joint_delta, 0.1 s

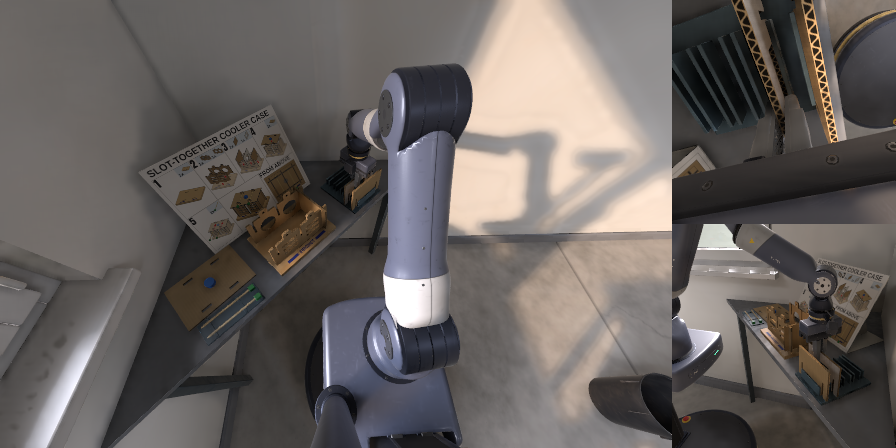R joints -6 44 77 0 59 53, 561 54 889, 0 0 -100, -73 -68 0, 6. Torso joints 474. Base. Camera 11 150 1486, 54 -3 -84, -5 -100 0

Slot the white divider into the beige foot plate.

R501482489500529500495 B500500500
